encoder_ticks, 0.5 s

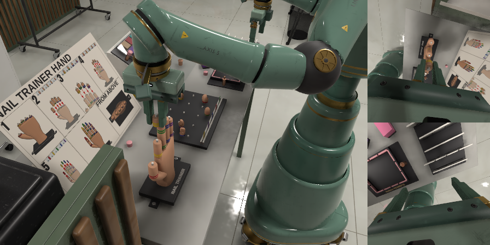R joints 6 -1 -9 100 48 -132 57, 366 -189 107, 0 0 -100, 0 -100 0, 110. L joints 8 54 19 81 99 -134 -49, 337 610 259, 0 -1 -100, 99 17 0, 17. Torso joints 498. Base. Camera 46 1017 693, 36 -65 -67, -87 -49 1
2116,2038,1949,3190,2597,543,2699,110,2135,2664,2265,2974,3180,523,1488,17,498,0,0,2048

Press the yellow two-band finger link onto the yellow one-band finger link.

2116,2038,1949,3190,2597,543,2699,110,2144,2617,2257,2930,3072,596,1405,0,498,0,0,2048
